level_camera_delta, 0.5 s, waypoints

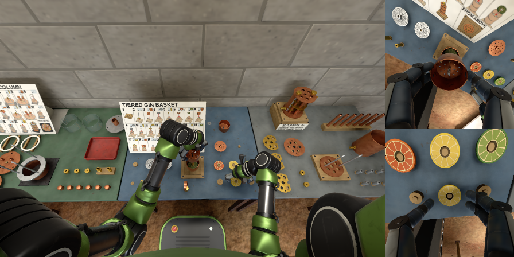R 220 865 240, 1 100 0, 100 -1 1, 60, tips 0 -39 145, 12 38 147, -12 38 147. L 0 717 319, -2 100 -1, 90 2 44, 59, tips 0 38 145, 12 -37 146, -12 -38 147. Base. Head 0 58. Camera 912, 0 85 53, 100 0 0

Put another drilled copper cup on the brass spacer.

R500500500500500500501t500500500i500500500m500500500 L500571500500500500485t500485497i500513498m500514498 B500500500
